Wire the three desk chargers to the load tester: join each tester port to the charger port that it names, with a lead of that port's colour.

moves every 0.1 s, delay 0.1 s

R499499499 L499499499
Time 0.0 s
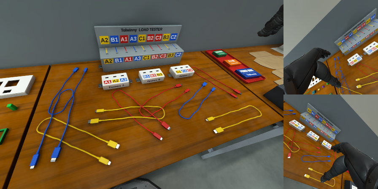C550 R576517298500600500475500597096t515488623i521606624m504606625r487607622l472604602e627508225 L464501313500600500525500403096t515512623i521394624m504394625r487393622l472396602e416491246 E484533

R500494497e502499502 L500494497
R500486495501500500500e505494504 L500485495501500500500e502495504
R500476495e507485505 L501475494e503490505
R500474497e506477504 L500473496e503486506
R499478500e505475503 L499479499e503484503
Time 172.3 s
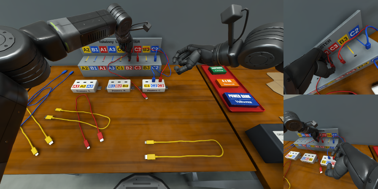C550 R531559332430571504506500600015t517526606i517568607m506543574r490540566l479539560e626530256 L486577383500600500501500400001t515465624i516441626m506457574r490460566l479461559e435530297 E500536

Lt499500500i500502500
Lt500494499i501507498m500500499
Lt501489497i502512496m500500497r500500497l500500497
Lt501486496i502514495l501500497
Li502514495m500500497
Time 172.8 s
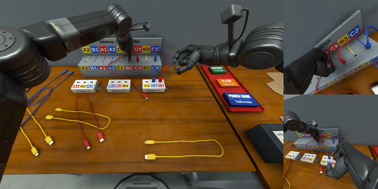C550 R531559332430571504506500600015t517526606i517568607m506543574r490540566l479539560e626530256 L486577383500600500501500400000t515463625i517444626m506457573r490460565l479461559e435530297 E500536

Lm500500497r500500497l501499498
Lm500500497l501499498
Lm500500497r500500497l500500498
Lm500500497r500500497l500500498
hold
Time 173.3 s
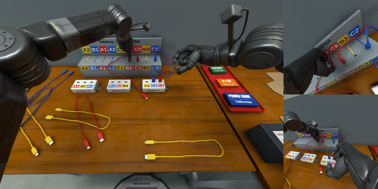C550 R531559332430571504506500600015t517526606i517568607m506543574r490540566l479539560e626530257 L486577383500600500501500400000t515463625i517444626m506456568r490461561l479460554e435530297 E500536

L498499499500498500500t501485495i502515494m500500497r500499497l500499498e503497499
L496500498500493500500i502516494m500500497l500499498
L494500498500490500500
L494502498500490500500m500499498r500499499l500499499
L494504498500493500500
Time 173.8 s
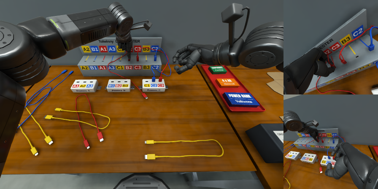C550 R531559332430571504506500600015t517526606i517568607m506543574r490540566l479539560e626530256 L485577383500600500510500400000t515463625i516445626m506456564r490460557l478459552e436528297 E500536

L495505497500496500500
L496506497t502484494r500498499
L499506497
L500506499
L499505502
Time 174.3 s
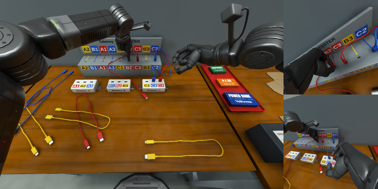C550 R531559332430571504506500600015t517526606i517568607m506543574r490540566l479539560e626530257 L484577383501600500515500401000t515463624i516445626m506455563r490458556l478458551e436528297 E500536

L496505502
L495505497
L496505494
L499505495
L501505499
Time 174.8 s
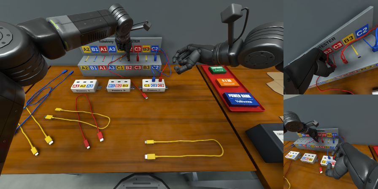C550 R531559332430571504506500600015t517526606i517568607m506543574r490540566l479539560e626530257 L483578383501600500515500401000t515463624i516444626m506455563r490457556l478458551e435528297 E500536

L500505503
L497505502
L496505497
L497505494
L500505495
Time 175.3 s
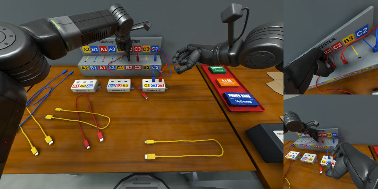C550 R531559332430571504506500600015t517526606i517568607m506543574r490540566l479539560e626530257 L484578383501600500515500401000t514462624i516444626m506455563r490457556l478458551e436529297 E500536

L500505499
L499505503
L497505502
L496505497
L497505494
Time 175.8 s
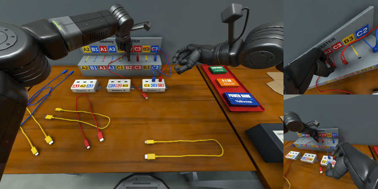C550 R531559332430571504506500600015t517526606i517568607m506543574r490540566l479539560e626530257 L484578384500600500515500401000t514462624i516444626m506455563r490457556l478458551e436529297 E500536

L500505495
L501505499
L500505503
hold
L498505499
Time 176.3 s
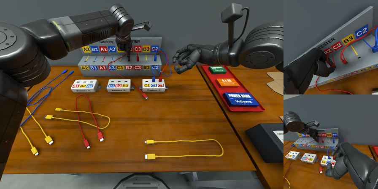C550 R531559332430571504506500600015t517526606i517568607m506543574r490540566l479539560e626530257 L484578384500600500515500401000t514462624i516444626m506455563r490457556l478458551e436529297 E500536

L498505496
hold
hold
hold
L498505497499501500500
L497505496499502500500
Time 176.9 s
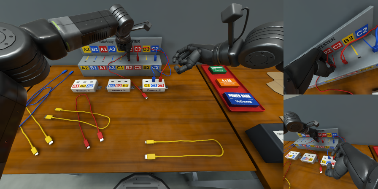C550 R531559332430571504506500600015t517526606i517568607m506543574r490540566l479539560e626530257 L484578383500600500515500401000t514462624i516444626m506455563r490457556l478458551e436529297 E500536

L499505495
L500505496500502500500
L500506500499502500500
L498506502499503500500
L497506500e501501500
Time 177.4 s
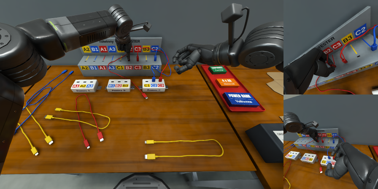C550 R531559332430571504506500600015t517526606i517568607m506543574r490540566l479539560e626530257 L484578383501600501512501401000t514462624i516444626m506455563r490457556l478458551e435529297 E500536

L497506495e496499499
L499506494
L501506496
L500505501
L499506503
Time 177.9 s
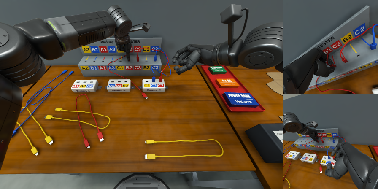C550 R531559332430571504506500600015t517526606i517568607m506543574r490540566l479539560e626530257 L484578383501600501510501401000t514462624i516444626m506455563r490457556l478458551e434528297 E500536

L497506500
L497506495
L499506494
L501506496
L501506500
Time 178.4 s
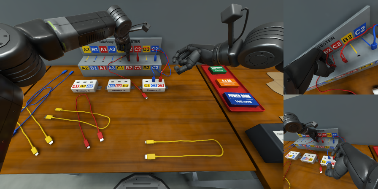C550 R531559332430571504506500600015t517526606i517568607m506543574r490540566l479539560e626530257 L483578383501600501510500401000t514462624i516444626m506455563r490457556l478458551e434529297 E500536

R499499499 L499506503
L497506500
L497506496
L498506494
L501506496
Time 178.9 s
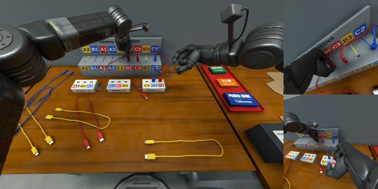C550 R531559332430571504506500600015t517526606i517568607m506543574r490540566l479539560e626530257 L483578383501600500510500401000t514462624i516444626m506455563r490457556l478458551e434529297 E500536

L501506500
L499506503
L498506501
L498506498
L499506496
